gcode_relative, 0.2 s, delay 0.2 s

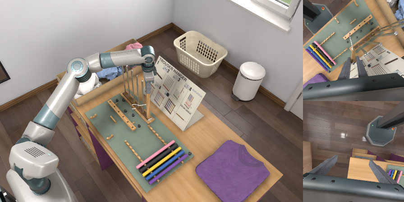R 332 -506 312, 0 0 -100, 0 100 0, 128. L 745 244 308, 0 0 -100, 49 87 0, 21. Base. Camera 143 -552 1442, 39 49 -78, 79 -62 0

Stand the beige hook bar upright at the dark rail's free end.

T2 G91 G1 X0.0 Y-0.3 Z-0.3 A0.0 B0.0 C18.2 S16.6
